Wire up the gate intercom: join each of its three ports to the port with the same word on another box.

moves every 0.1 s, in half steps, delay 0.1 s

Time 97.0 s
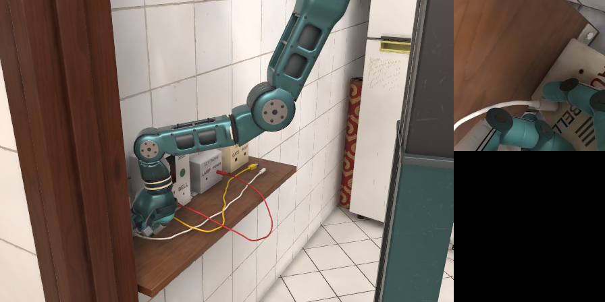C521 R446644477457587526426450545035t500530606i521512651m479512651e520566477

hold
R509488495
R519476494
R534468504500502500500
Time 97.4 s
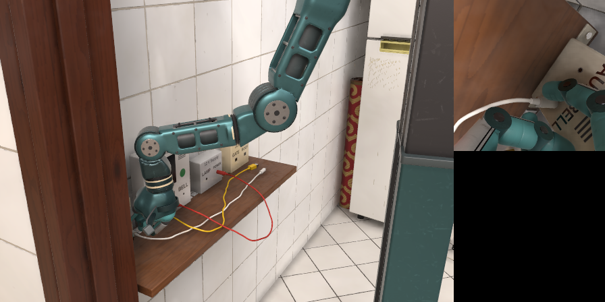C521 R447642476457587526426450545035t500530607i521512652m479512652e521567477

R548468519500506500500
R557478546499512499500
R560492570499514499500
R562498581499516499500
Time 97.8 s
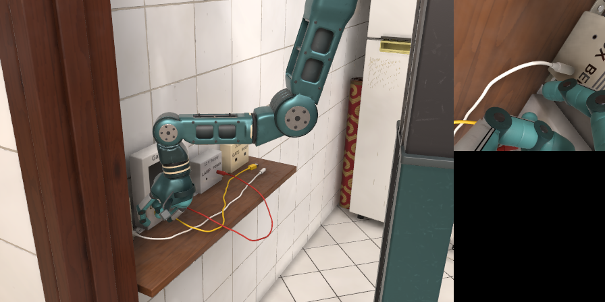C521 R458636483459587528428451550035t500530607i521512652m479512652e533570479

R562500581500516500500
R561500580500516500500
R563500578500516497500
R563498578500516497500
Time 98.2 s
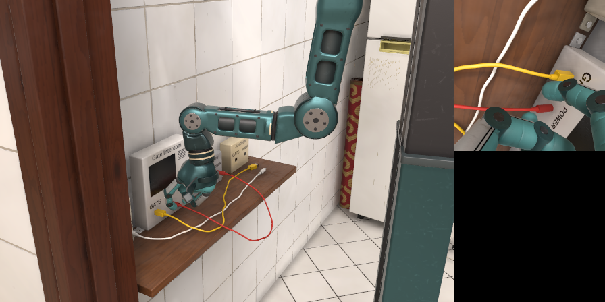C521 R472636501463588531435452558035t500530607i521512652m479512652e545572482

R561498580501516499500
R561498580501516499500
R561498580500516500500
R563500578500516500500
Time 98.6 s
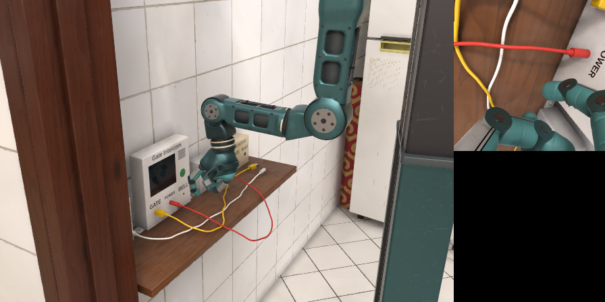C521 R486636519468588535441453566035t500530607i521512652m479512652e552573481

R563500578500516497500
R561498580500516497500
R558498583500516497500
R552500585500516497500
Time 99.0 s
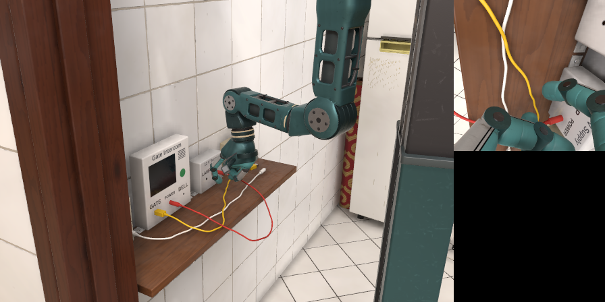C521 R500636536472589537449454573035t500530607i521512652m479512652e553573480

R547504591500516497500
R537506595500516500500
R528508597500516500500
R525510597500516497500
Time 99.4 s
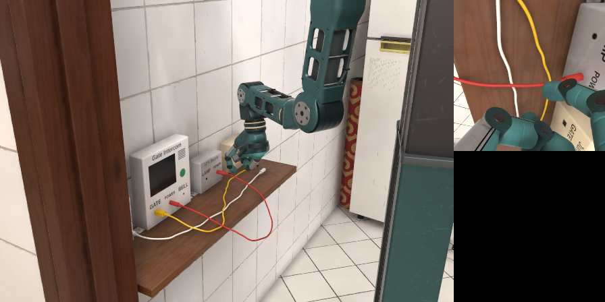C521 R509637556477589539458455579035t500530607i521512652m479512652e548572488

R525510597500516497500
R524510598500516497500
R524508596499514499500
R521508584499514499500
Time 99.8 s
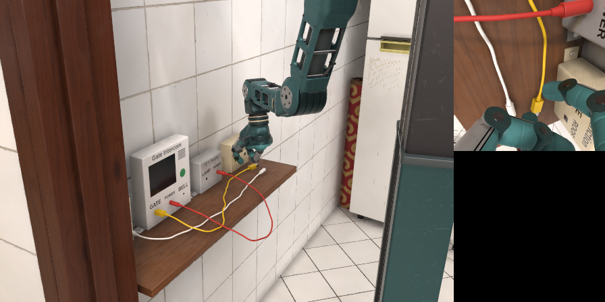C521 R515639578483590541467456583035t500530607i521512652m479512652e542568506

R517506571499512499500
R512504551500508500500
R509502533501506499500
R504502516
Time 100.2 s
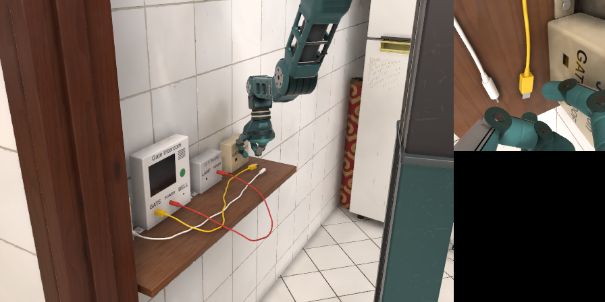C521 R519641592487590541473456586035t500530607i521512652m479512652e540560523

hold
hold
hold
Ri510506501m491505501
hold
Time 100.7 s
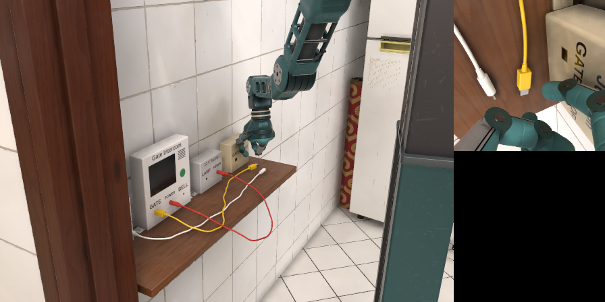C521 R519641594488590542474456586035t500530607i521512652m479512652e539559525

Ri508505500m492505500
hold
Ri505503500
Ri507504500
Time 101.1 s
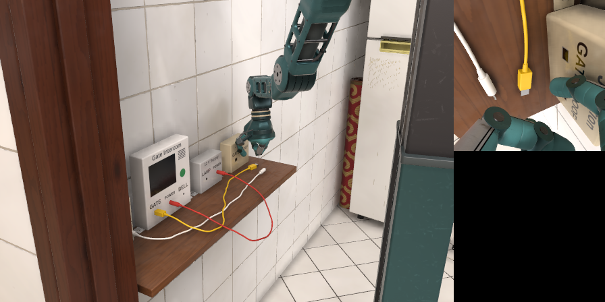C521 R519641594488590542474456586047t500530607i528516652m471517652e539559525

Ri509505501
Ri511506501
Ri511507502
Ri511507502
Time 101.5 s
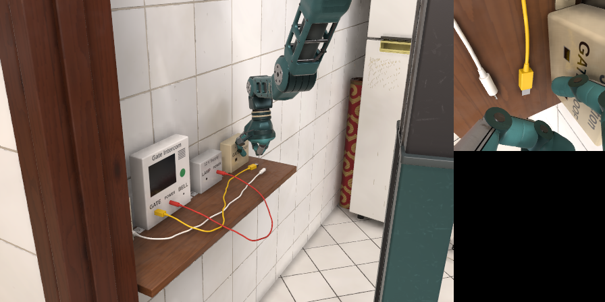C521 R519641593488590542474456586049t500530607i530517652m470517652e539559525

Ri510506502
Ri508505502
Ri506504501
R494504503504502502500i504502501
R494510503508504503500i502501500
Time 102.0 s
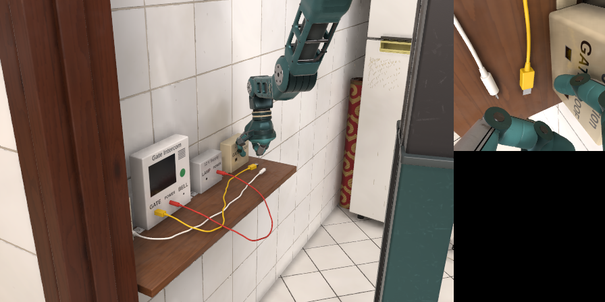C521 R520641593488590542474456586051t500530607i532519654m470517652e539559525

R496518501515508505500i501501499
R499524501518510505500i500500498
R500532500517510503500i500500498
R500534500514508503500
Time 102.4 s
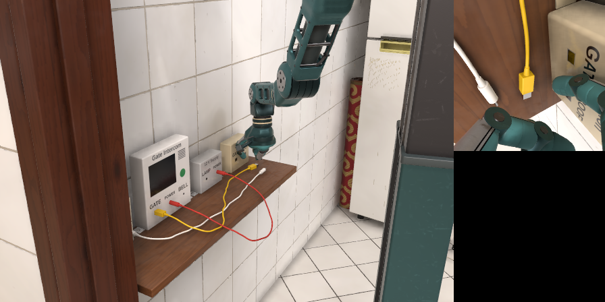C521 R519644593487585551480447582050t500530607i530517652m470517652e541562520

R499532501
R499526501503500500500i502501502
R499514501i503502503
Ri504502504
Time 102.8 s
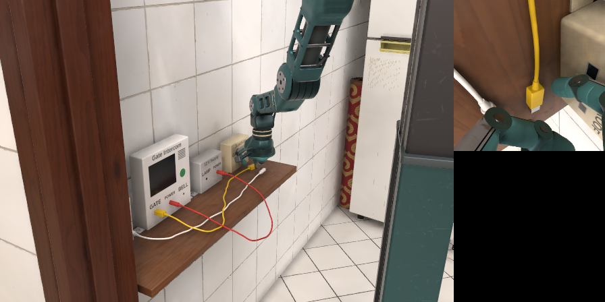C521 R519651594487581557483441579049t500530607i529517651m470517652e541562519

R499500501i504502503
hold
Ri503502499m510494500
Ri490494498m511494501
Ri485492499m511493501
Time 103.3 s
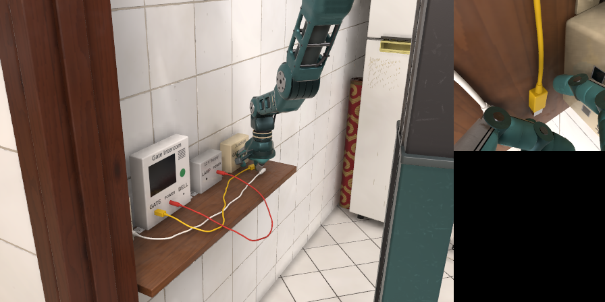C521 R519651594487581557483441579047t500530607i531518654m474515653e541562520

Rm510494500
hold
Ri493496499m510494498
Ri493496498m512493496
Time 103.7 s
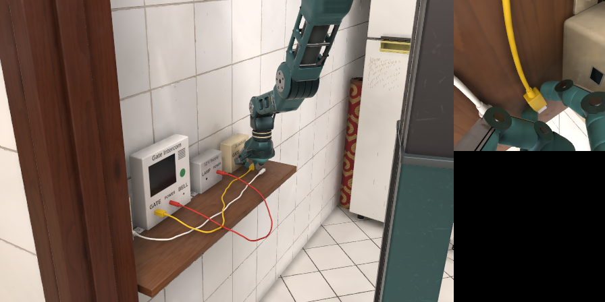C521 R519651594487581557483441579030t500530607i519511654m484509653e540562520

Ri491495498m512493496
Ri490495497m510494495
Rm508495494
Rm507496494
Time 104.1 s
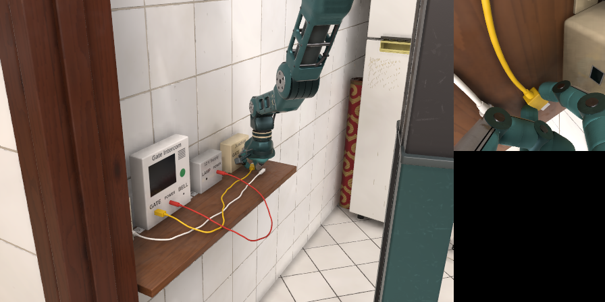C521 R519651594487581557483441579026t500530607i517510655m488507653e540562520

hold
hold
hold
R506500497
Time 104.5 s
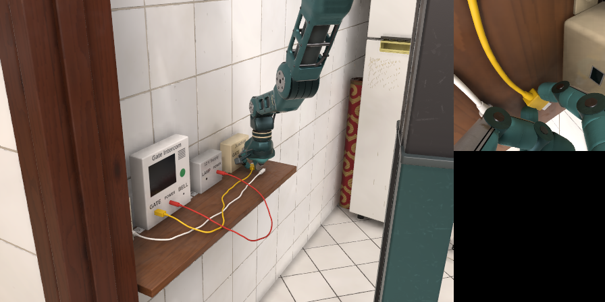C521 R519651594487581557483441579025t500530607i517510655m488507651e540562520

R510500493
R510500493
R510500493
hold
